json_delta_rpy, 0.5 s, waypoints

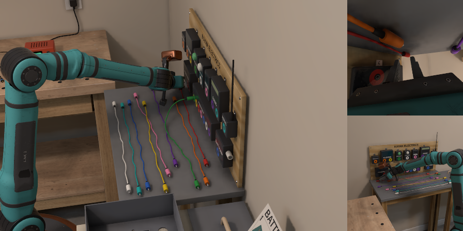R 621 569 36, 29 79 -54, -96 23 -17, 28. Camera 698 -1391 1088, -4 85 -52, 100 3 -3

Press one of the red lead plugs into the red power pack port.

{"arm": {"position": {"x": 3.6, "y": 13.1, "z": -9.6}}}
